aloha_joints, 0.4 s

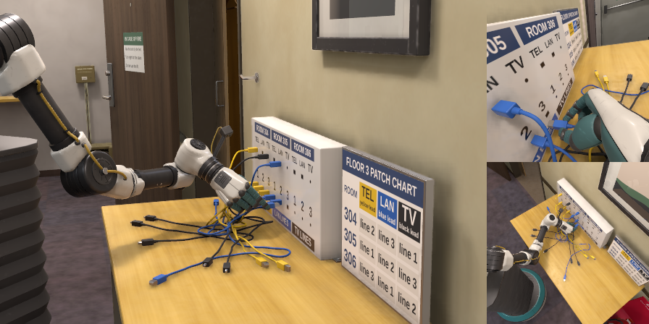R joints 19 15 66 -44 -82 154, 481 -525 72, 54 -52 -66, -71 -71 -2, 3, tips 15 34 124, 16 59 125, 7 45 62, -10 43 56, -22 41 51. Torso joints 444. Base. Camera -933 -1306 496, 84 50 -19, 51 -86 -2
[0.333, 0.261, 1.143, -0.768, -1.425, 2.684, 0.03, 0.015, 0.034, 0.124, 0.016, 0.059, 0.125, 0.007, 0.045, 0.062, -0.010, 0.043, 0.056, -0.022, 0.041, 0.051, 0.444, 0.000, 0.000, 0.000]

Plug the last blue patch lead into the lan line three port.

[0.325, 0.295, 1.122, -0.740, -1.413, 2.702, 0.00, 0.016, 0.047, 0.120, 0.018, 0.046, 0.121, 0.007, 0.045, 0.062, -0.010, 0.043, 0.056, -0.021, 0.041, 0.051, 0.444, 0.000, 0.000, 0.000]
